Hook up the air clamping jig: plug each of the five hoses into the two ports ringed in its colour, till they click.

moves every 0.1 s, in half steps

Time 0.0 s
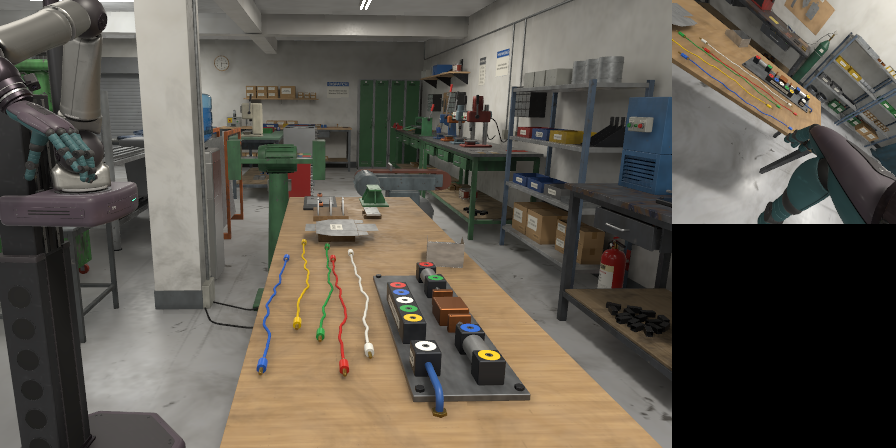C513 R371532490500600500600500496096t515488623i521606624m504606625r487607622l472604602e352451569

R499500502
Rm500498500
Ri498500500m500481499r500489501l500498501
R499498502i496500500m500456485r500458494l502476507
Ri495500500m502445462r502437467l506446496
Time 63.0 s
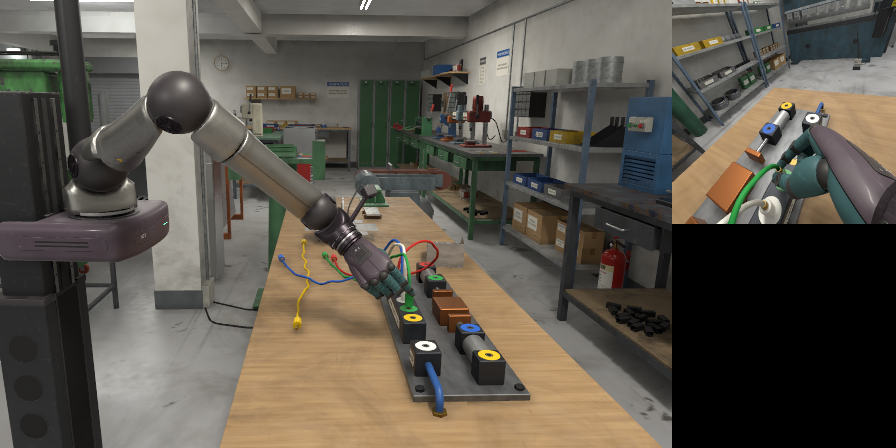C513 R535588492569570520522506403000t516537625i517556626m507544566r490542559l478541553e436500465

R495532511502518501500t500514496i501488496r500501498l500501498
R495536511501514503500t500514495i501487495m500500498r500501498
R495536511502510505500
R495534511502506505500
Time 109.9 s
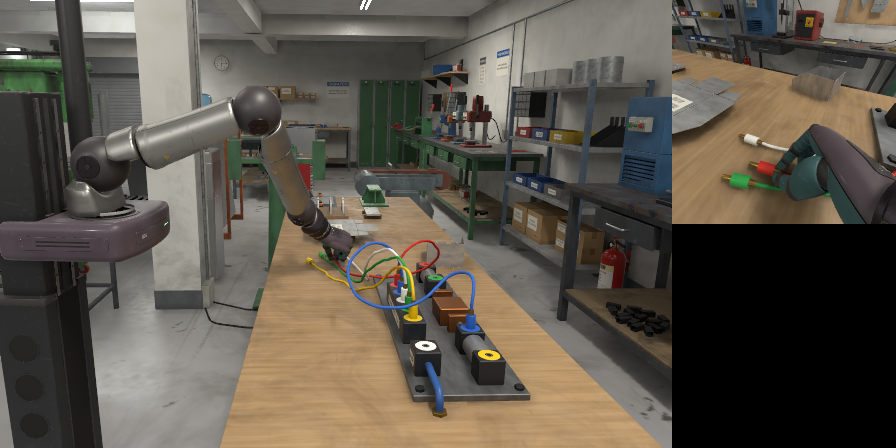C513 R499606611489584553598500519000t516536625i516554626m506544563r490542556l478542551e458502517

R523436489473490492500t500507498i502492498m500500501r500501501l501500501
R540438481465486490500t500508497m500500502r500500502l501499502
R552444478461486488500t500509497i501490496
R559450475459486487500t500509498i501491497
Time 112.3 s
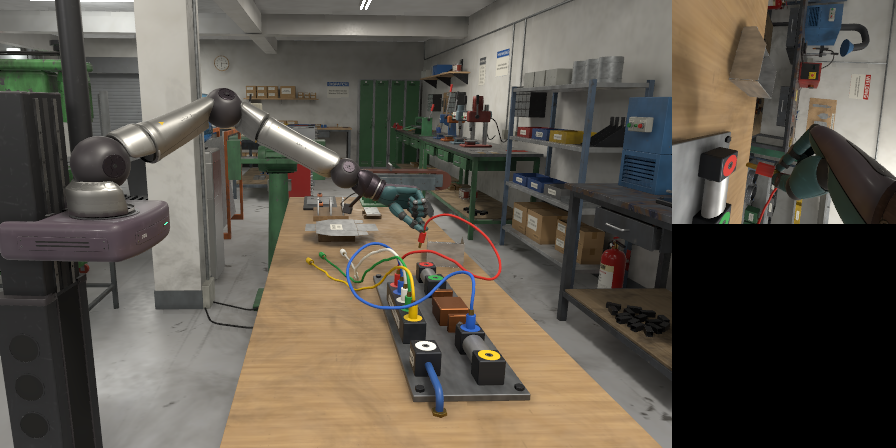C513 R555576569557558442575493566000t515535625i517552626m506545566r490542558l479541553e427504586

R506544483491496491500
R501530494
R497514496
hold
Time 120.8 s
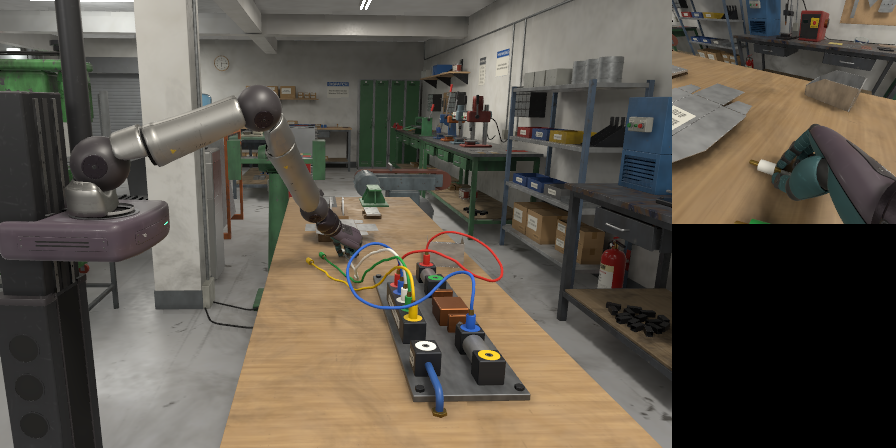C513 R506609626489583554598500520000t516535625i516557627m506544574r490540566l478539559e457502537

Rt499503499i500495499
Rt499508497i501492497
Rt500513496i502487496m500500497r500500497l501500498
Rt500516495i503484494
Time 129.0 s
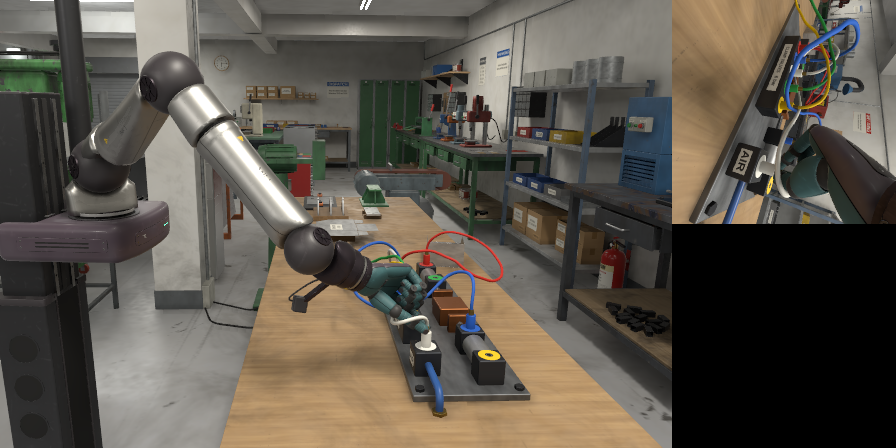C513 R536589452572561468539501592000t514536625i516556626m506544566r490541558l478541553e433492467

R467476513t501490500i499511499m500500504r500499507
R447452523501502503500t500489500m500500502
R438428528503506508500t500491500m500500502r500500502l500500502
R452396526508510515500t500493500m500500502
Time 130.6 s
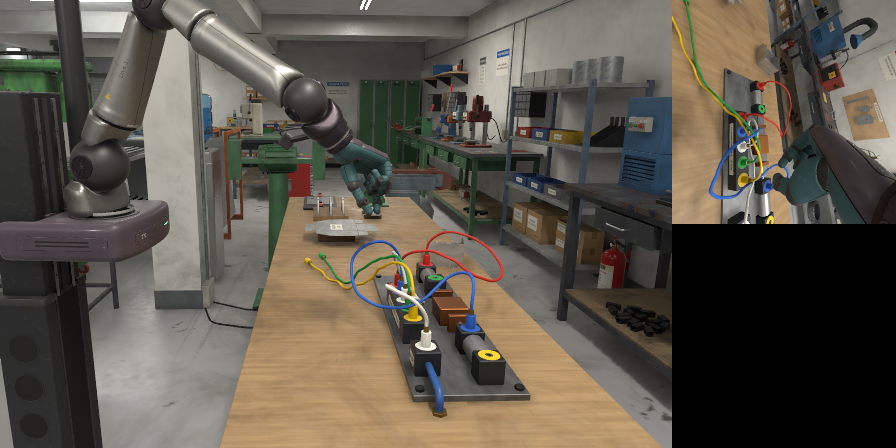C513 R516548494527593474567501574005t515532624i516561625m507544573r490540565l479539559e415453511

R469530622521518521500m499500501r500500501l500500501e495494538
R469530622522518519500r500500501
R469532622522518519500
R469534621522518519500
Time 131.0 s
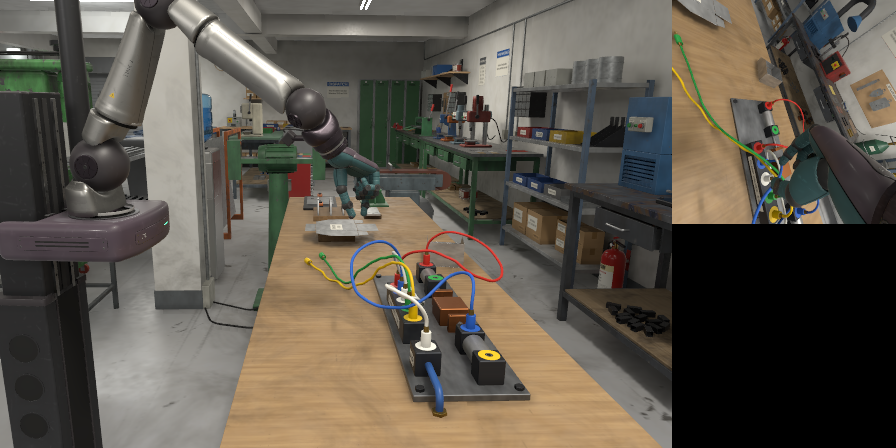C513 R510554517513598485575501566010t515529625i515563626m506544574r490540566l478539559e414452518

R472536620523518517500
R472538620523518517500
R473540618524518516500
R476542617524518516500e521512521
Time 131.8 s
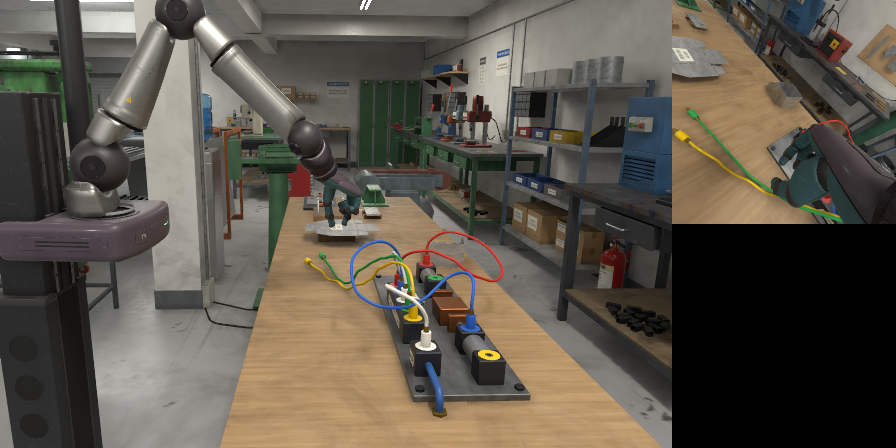C513 R501570561492599514588501548010t515529625i515563626m506544574r490540566l478539560e421456527

R477550613525518512500
R477550613526518510500
R479548610526518510500
R480544599524516509500
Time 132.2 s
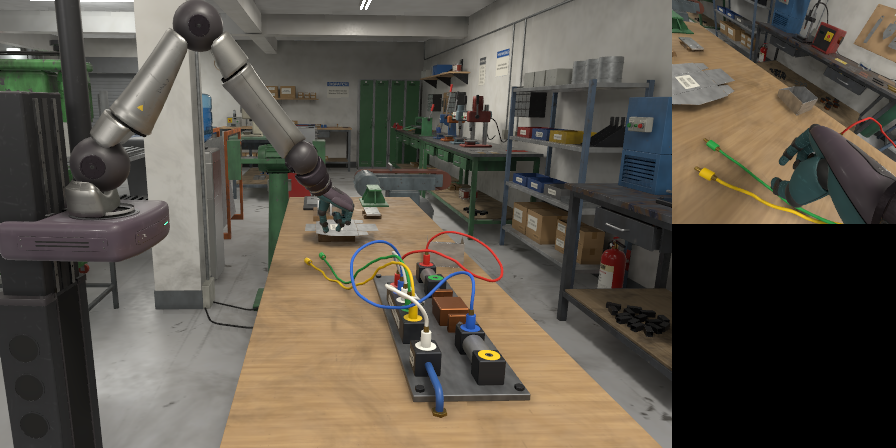C513 R497579582487594530592500539010t515529625i515563626m506544574r490540566l478539560e430462527

R483538587523514508500e536536532
R483534583522512506500
R482538593522514504500
R481544601524516505500
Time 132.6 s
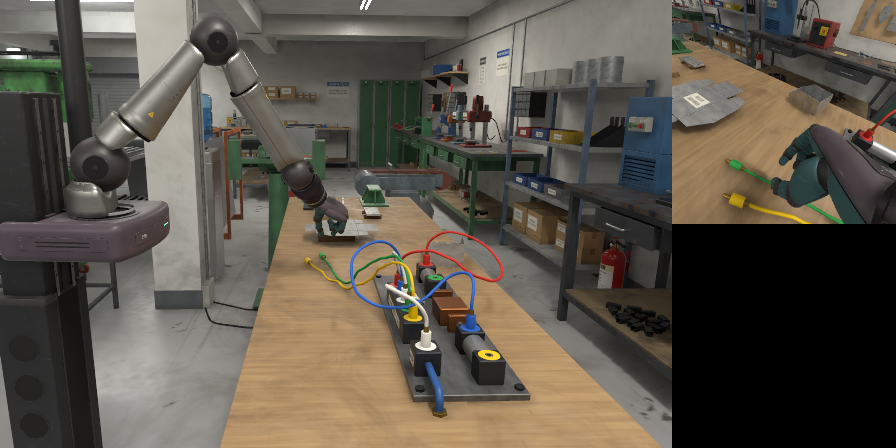C513 R494586599485589544595500531010t515529625i515563626m506544574r490540566l478539560e435469537

R481554600520514505500
R484560585514510502500
R490560555
R494552526
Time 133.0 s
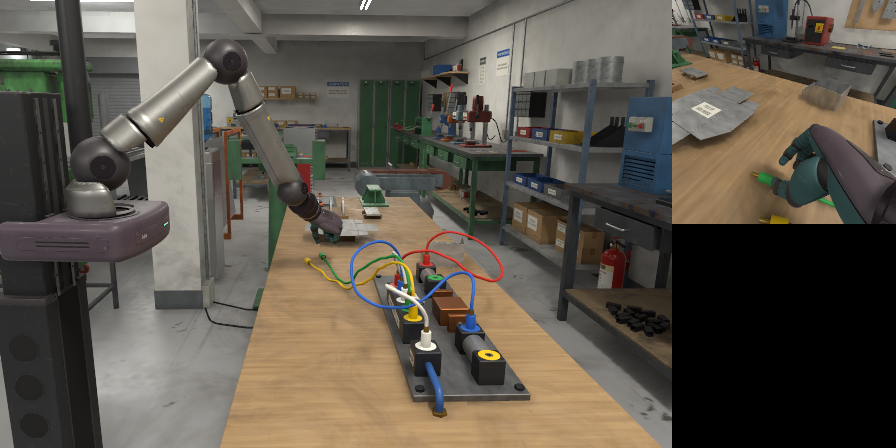C513 R491597615486584553597500525010t515529625i515563626m506544574r490540566l478539560e437478554

R497532505
hold
hold
hold
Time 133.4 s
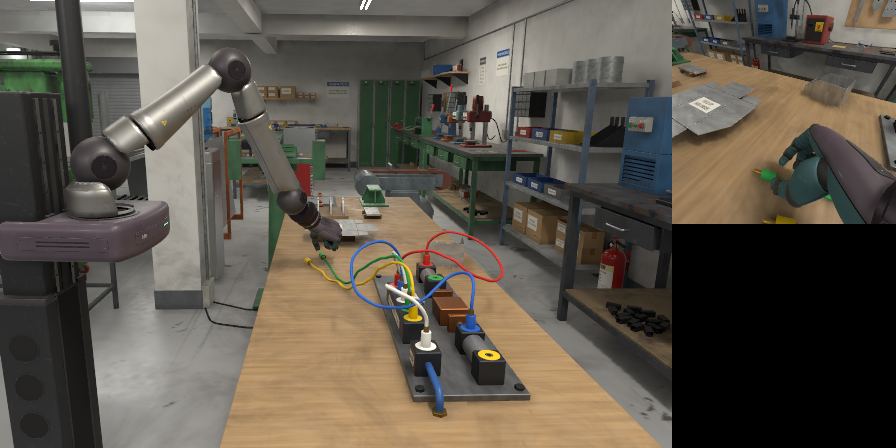C513 R491601616487584553597500525010t515529625i515563626m506544574r490540566l478539560e438481557

hold
hold
R498498495
hold
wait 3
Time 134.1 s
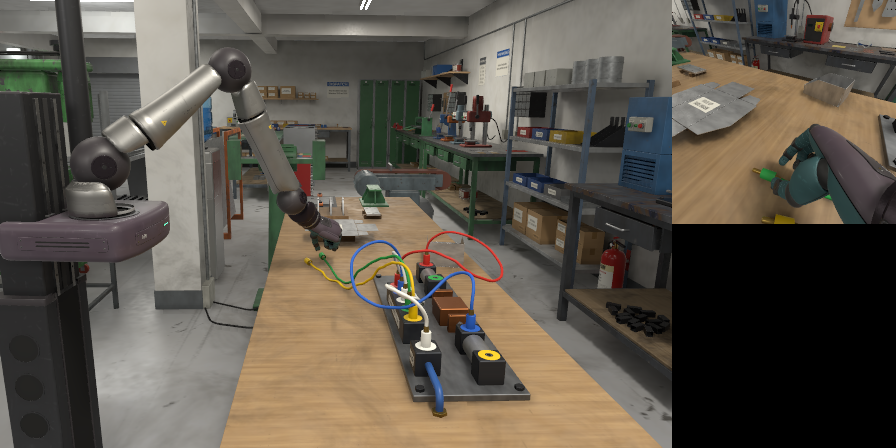C513 R491601616487584553597500525010t515529625i515563626m506544574r490540566l478539560e438481557

R501510498t500504499i500497499e504510511
R503522499t501508498i501492498m500500498r500500499l501500499e508520515
R503532499t500503499i500498499m501500500r500500501l501500500e512528517
R500530500t500504499i500496499m500500499r500500499l500500499e511526514
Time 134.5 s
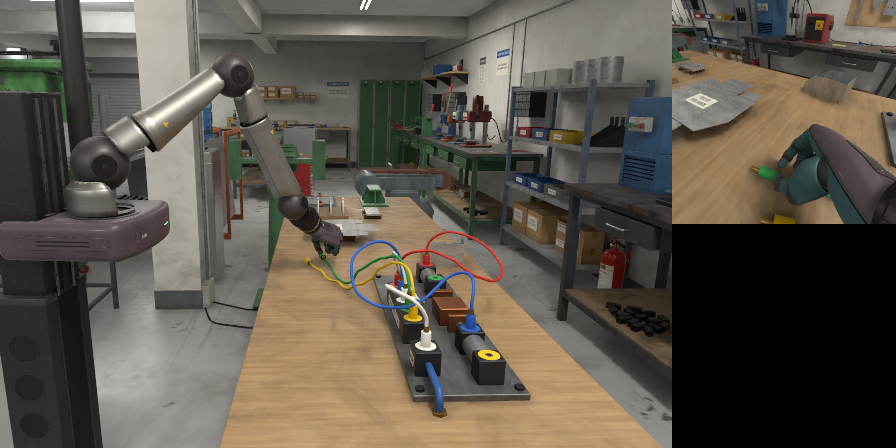C513 R491605616487584553597500525002t515534623i516559624m506544573r490540566l479539559e439484559

R499526497t501506498i501494498m500500497r500500497l500500497e507522512
R498520499t501508498i501492498
R498514499m500500497r500500497
Rt500499501i500501501m500500497r500500497l501501498
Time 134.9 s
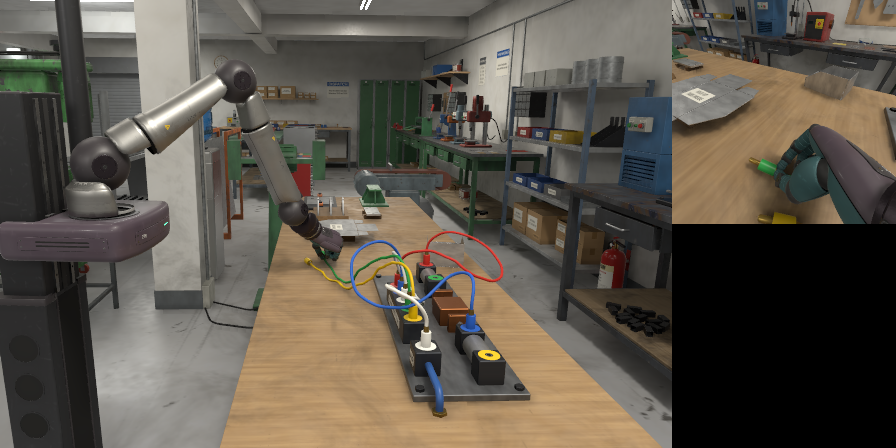C513 R492608616487584553597500525000t516540622i517553623m506544570r490540562l479539556e440487560

R496504498499500502500t500499501m500500497l501501498
Ri500501500m500500497r500501498l500501498
Rt499501500i500499500
Rr500501499
hold
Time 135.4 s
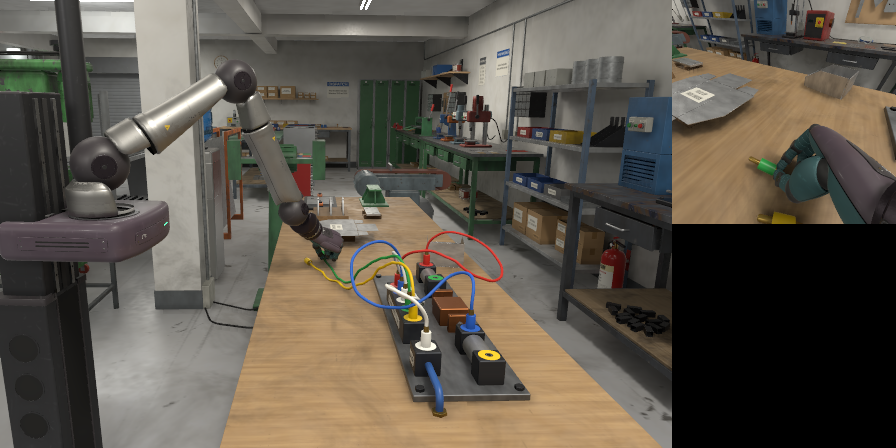C513 R492608616486584553597500525000t517539622i517553624m506544567r490541559l478540554e440487560

Rm500500501
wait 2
R496500498t499500500i499500500r500500501l500500501
R499498497t499495501i499505501m500500502r500500502l500500502
Rt499490502i499511502m500498504l500500503
Rt499488502i499512502m500498505r500500502l501499505
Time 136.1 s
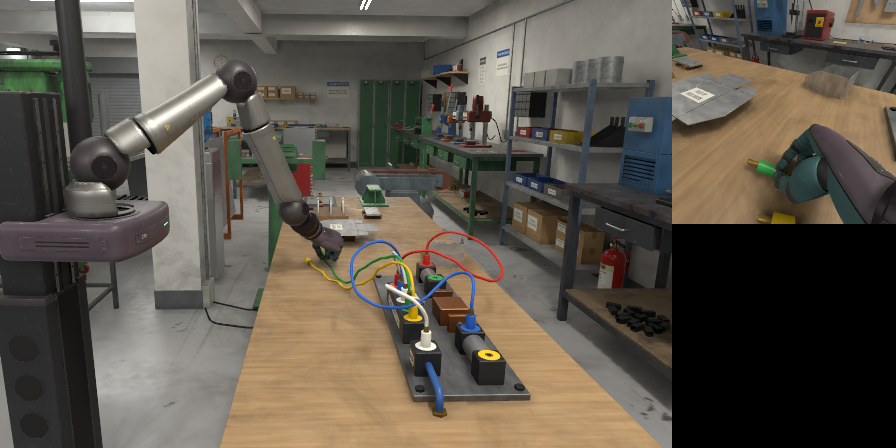C513 R492608616486584553597501525000t516535623i516558625m506543569r490541561l478540556e440487560

R496498498t499490502i499508501m500499504r500500502l501498503
R496494498t499495501l500499502
R496480498t500499500m500501501r500500502l500500501
R499466497t500503500i500499500m500501501
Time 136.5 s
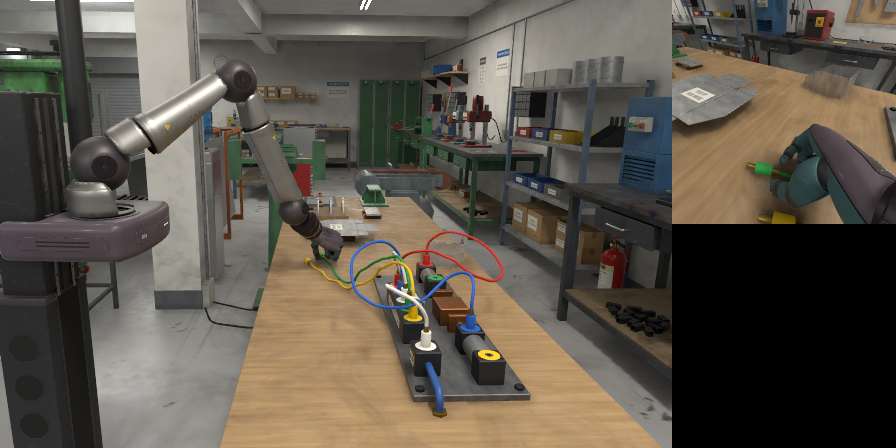C513 R491608616486584553597501525013t515526625i515566626m506542573r490541563l478539559e440486559

R499456497r500500502
R499458497t500502500
R498470499
Rr500499501
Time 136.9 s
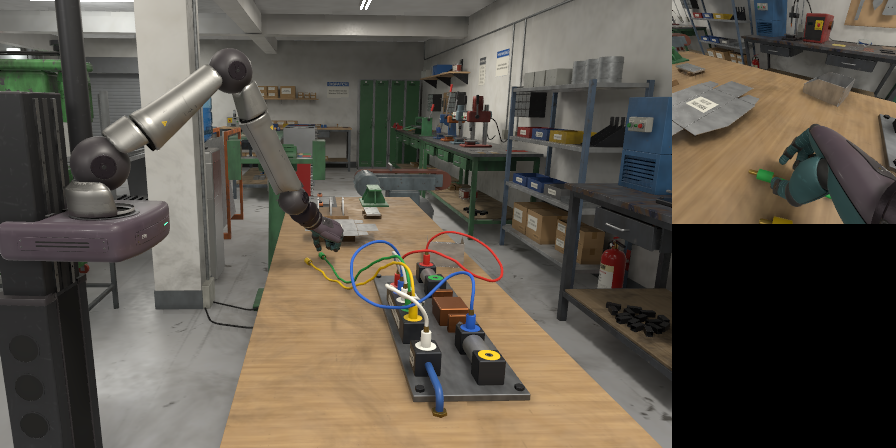C513 R492601616486584553597500525010t515529625i515565626m506543574r490541565l479539560e438481556

R498494499
hold
hold
R500516491501492498500
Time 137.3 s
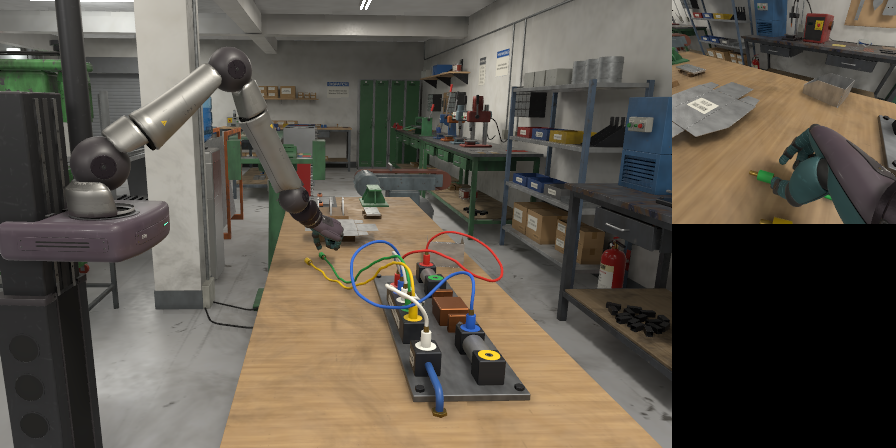C513 R492600616486584553597501525010t515529625i515565626m506543574r490540566l479539560e438481556

R502534486503486499500
R503544484
R502536492
R498524499500498500500
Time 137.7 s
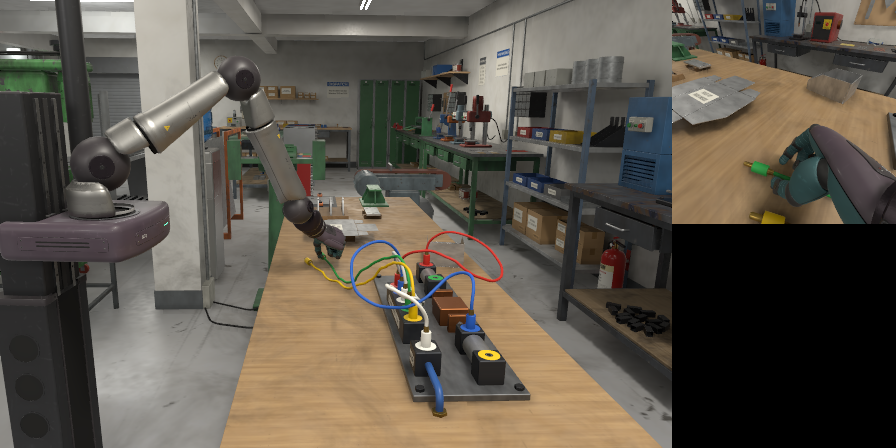C513 R492606614483583553595500530010t515529625i515565626m506543574r490540566l479539560e444486553

R495514502
R494504513
R491500520t500506500i500494500
R491500518
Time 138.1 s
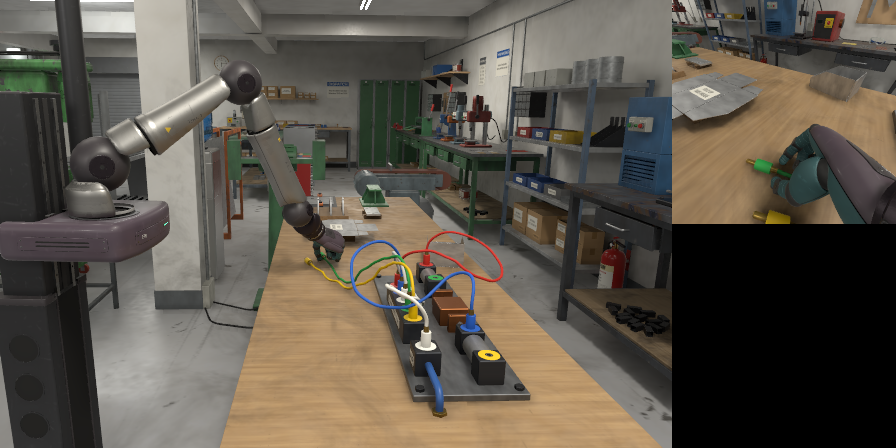C513 R492609616483583552595500531008t515531625i515564626m506543574r490540566l479539560e444488555

R496500505t500505500i501494500
R497500496t499505500i501494500e498502510
Rt499505500i501494500
Rt499506500i501493500
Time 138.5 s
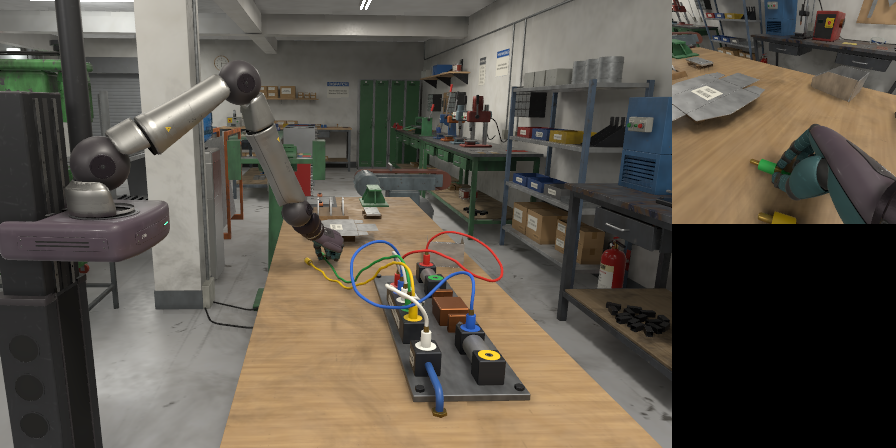C513 R491609617483583552595500531000t516536625i516557626m506543574r490540566l479539560e443488557

Rt499504498i501495498
Rt500512496i502487496m500500498r500501498l500500498
Rt500516494i502483494m500500497r500500497l501500497
Rt500516495m500500497
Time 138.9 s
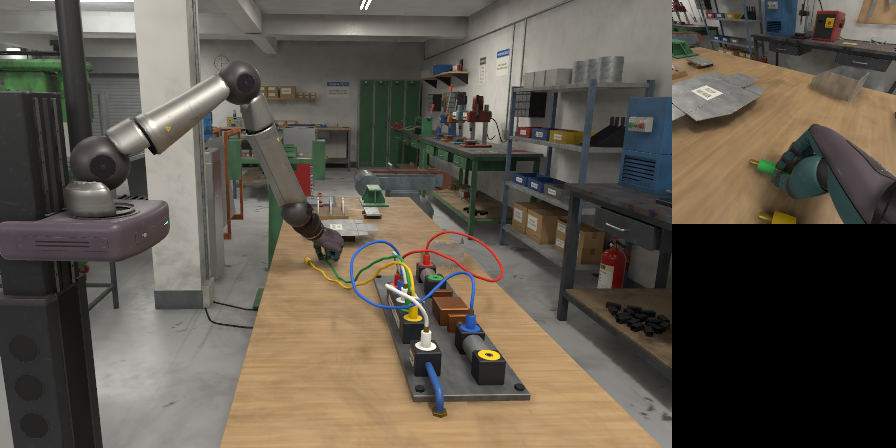C513 R491609617483583552595500531000t516537625i516555626m506543572r490540564l479539558e443488557

Rm500500497r500500497l501501497
R498498499m500500497r500500497
R498484499m500500497l500500498
R500464496496500498500m500500497r500500497l500500498
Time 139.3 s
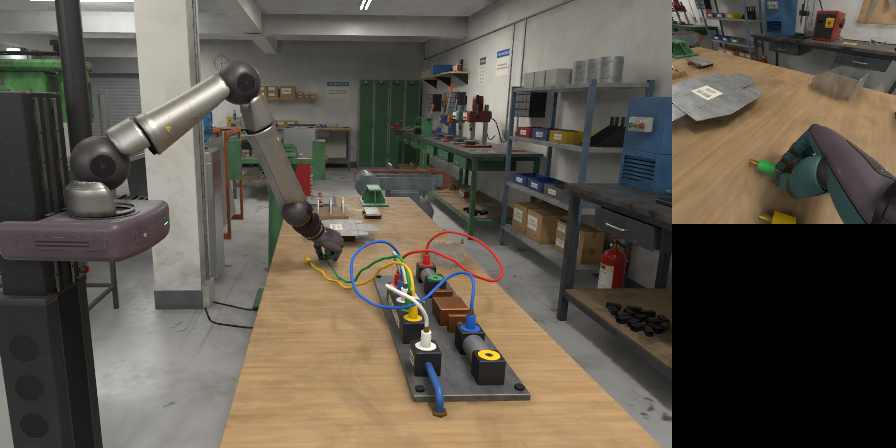C513 R491608617483584552595500531000t516537625i516555626m506543568r491540561l479540555e443488557

R510442483486500493500t500514496i502486496m500500497l500500498
R523430466474500490500t500511497i502490497m500500497r499501497l500501498
R538436447466502488500t499510497i501491497m500501498r499501499
R549448435460502486500m500501500r499502500
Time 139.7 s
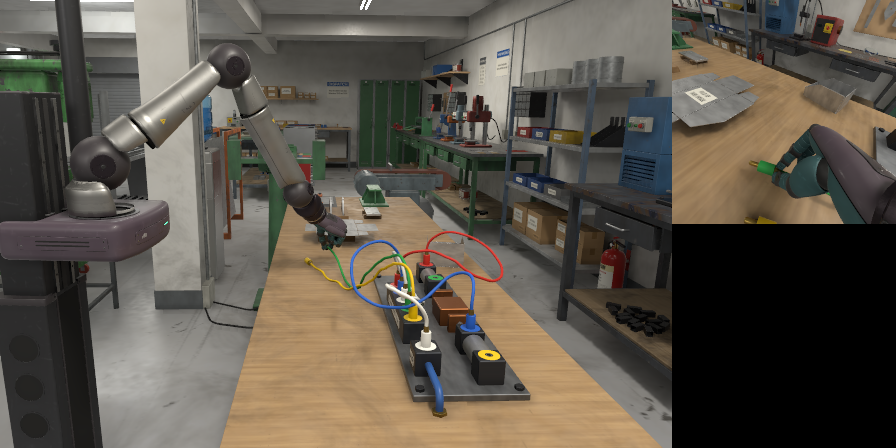C513 R495598612487590541595500531000t516536625i516555626m506544565r490541558l479541553e437478554

R555458426459502485500l500500501
R555460426459502485500m500500502r500501501
R556458425459502485500
R557460425459502485500
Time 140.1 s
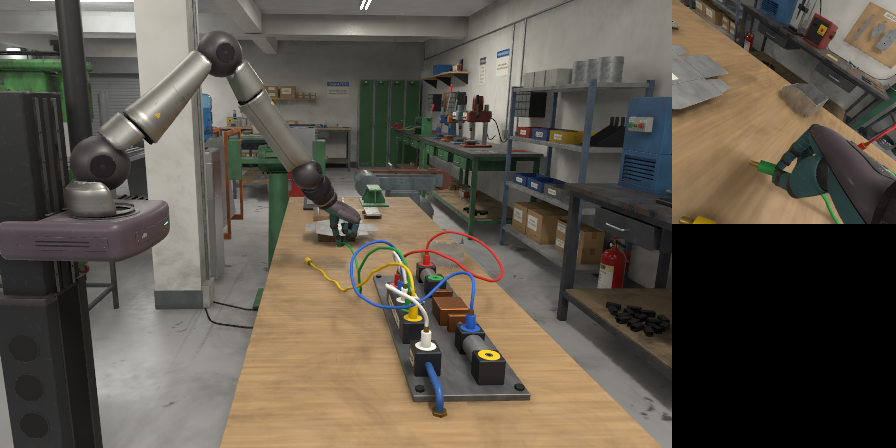C513 R506591598496598517595498530000t516537625i516556627m506544566r490542559l478541554e433472551

R555460426459502485500
R555462426458502487500
R554462428458502487500e495498502
R557462425459504485500e499502506
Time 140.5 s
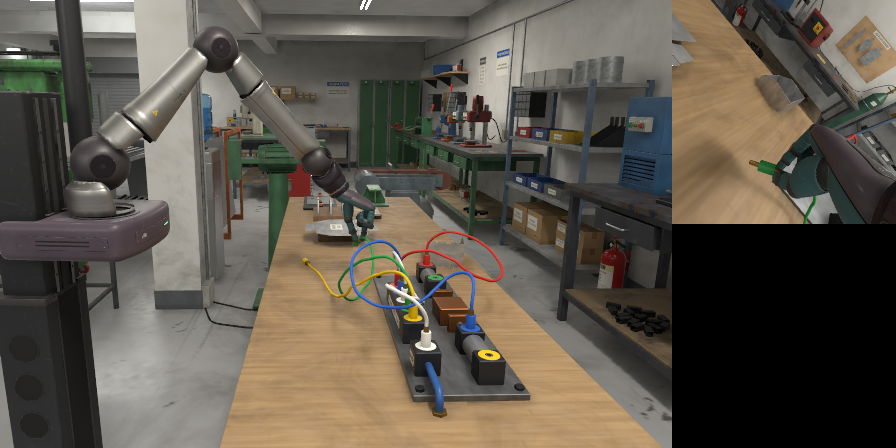C513 R515586586504600494596498529000t516537625i516556627m506544567r490542559l478541554e432471550

R557464425459504485500e500508513
R557466427459502485500
R558468428458502487500
R560472429458504487500t500510497i502490497
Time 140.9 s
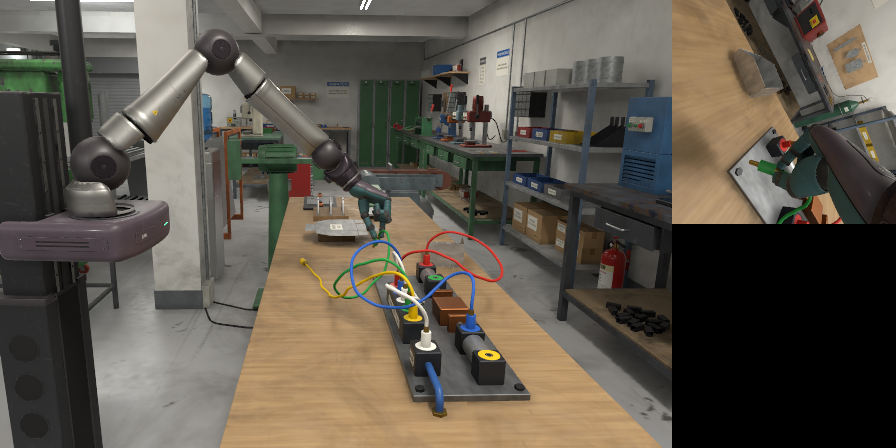C513 R528579570514593466596496528000t516537625i516556627m506544567r490542559l478541554e432472553

R563476428458504487500
R566480427456504486500t500511497i502489497m500500499
R569486429459504485500t500512496i502487496m500500498r500500499l500500499
R570490431459502485500t500514496i502486495r500501498l500501498
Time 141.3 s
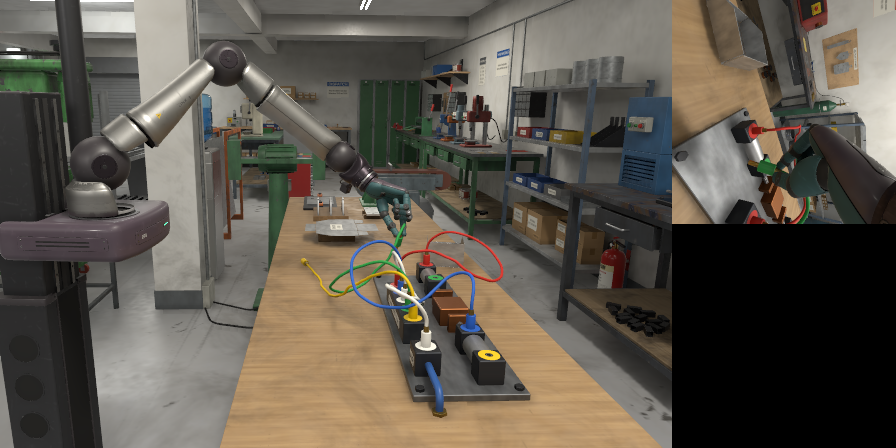C513 R538575558519581445596496527000t516537625i516555627m506544566r490542559l478541554e436479557

R572494432459502485500t500515495i502485495m500501498
R571500434458504487500t500516494i502484494m500501498r500501498
R565516442461504488500t501516495
R554532452469502490500l500500499
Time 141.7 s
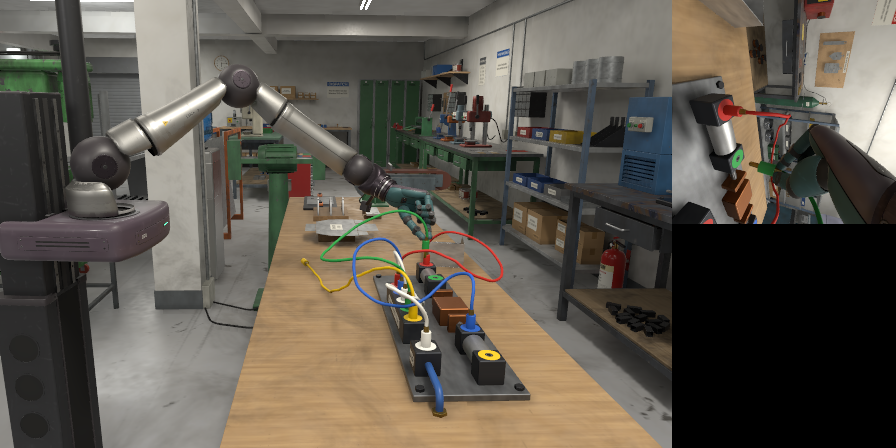C513 R553574544524561424596495526000t515537625i516555626m506545563r490543557l478542552e442492561

R532544469481500493500
R512544484491500496500
R501530494t500512496i502487496
Rt500509497i502490497m500500501l501500501
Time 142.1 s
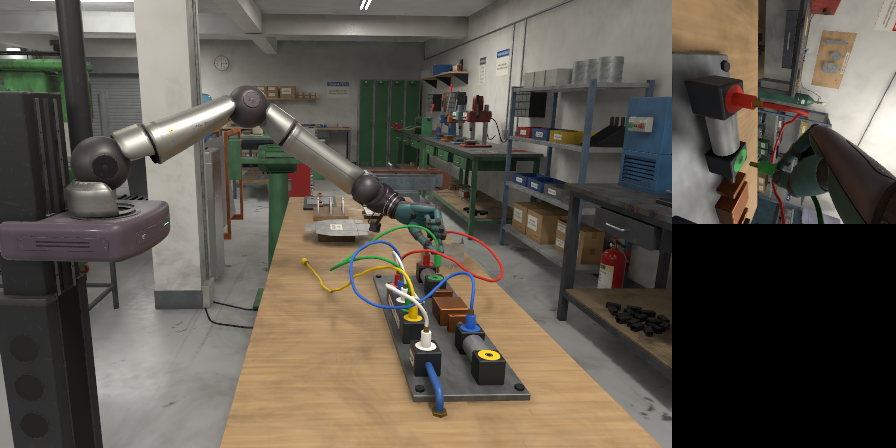C513 R558582540525553419596494526000t515538625i516556627m506545563r490543556l478542551e446502564

Rm500499502r500499501l501499502
Rr500499502
Rm500499502
hold
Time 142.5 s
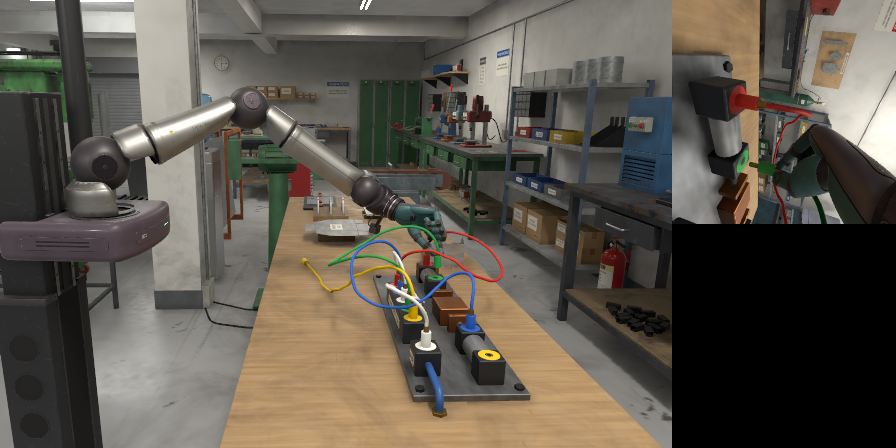C513 R558582540525553419596494526000t515537625i516556627m506544565r490542558l478541553e446502564

hold
hold
R497500501505500503500
R496502503511500505500
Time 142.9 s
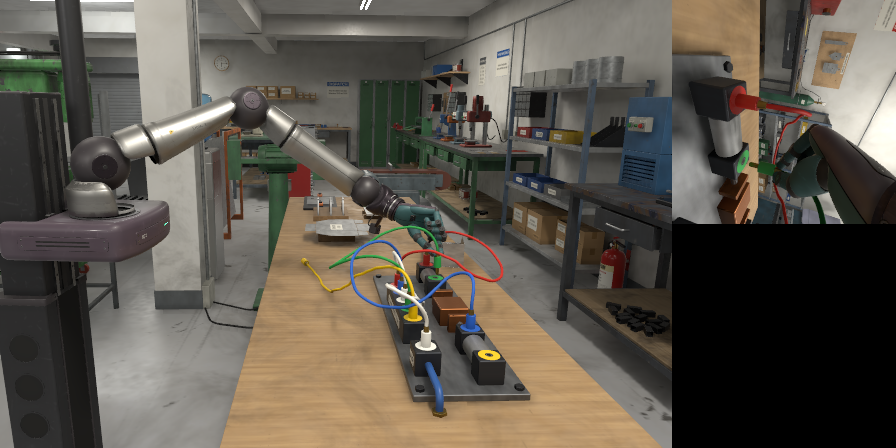C513 R558582541525554420596494526000t516537625i516556627m506544566r490542558l478541553e446502564

R496504503
R497508501
R496512498502500501500
R497514496
